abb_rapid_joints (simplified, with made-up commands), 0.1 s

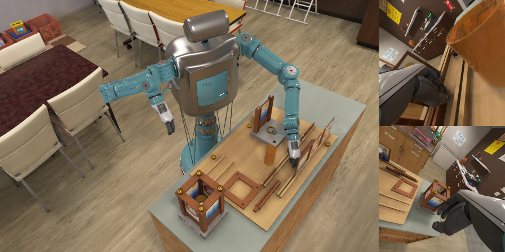R joints 111 87 -74 129 85 -85 42, 400 -360 1156, 0 0 -100, 100 0 0, 19, tips 15 30 125, 21 64 126, 4 64 125. L joints 74 30 -92 65 50 -33 31, 655 185 831, 13 5 -99, -92 39 -10, 2, tips 15 -34 125, 16 -60 125, 6 -44 74. Torso joints 320. Base. Camera 1279 -565 2101, -65 22 -73, 42 90 -10
T_ROB_R: MoveAbsJ [110.7,87.4,-74.3,129.4,84.7,-84.7,42.1], v10, fine, tool0;
T_ROB_R: g_MoveTo 19.4;
T_ROB_R: Set_thumb [15.1,29.7,124.5];
T_ROB_R: Set_index [20.6,63.9,125.7];
T_ROB_R: Set_middle [4.5,64.3,125.4];
T_ROB_L: MoveAbsJ [74.3,29.8,-91.6,64.9,50.3,-32.6,31.0], v10, fine, tool0;
T_ROB_L: g_MoveTo 2.2;
T_ROB_L: Set_thumb [15.2,-34.4,124.7];
T_ROB_L: Set_index [16.1,-59.5,125.5];
T_ROB_L: Set_middle [6.1,-43.5,74.2];
Set_torso [320.3];
Set_base [0.0,0.0,0.0];

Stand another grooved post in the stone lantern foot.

T_ROB_R: g_MoveTo 19.9;
T_ROB_R: Set_thumb [15.0,30.0,124.6];
T_ROB_R: Set_index [20.1,64.3,125.7];
T_ROB_L: MoveAbsJ [74.0,33.2,-91.3,67.7,50.6,-32.1,30.2], v150, fine, tool0;
T_ROB_L: g_MoveTo 2.1;
T_ROB_L: Set_thumb [15.4,-34.0,124.8];
T_ROB_L: Set_index [16.0,-59.7,125.5];
T_ROB_L: Set_middle [6.1,-43.4,74.7];
Set_base [0.1,-0.1,0.0];
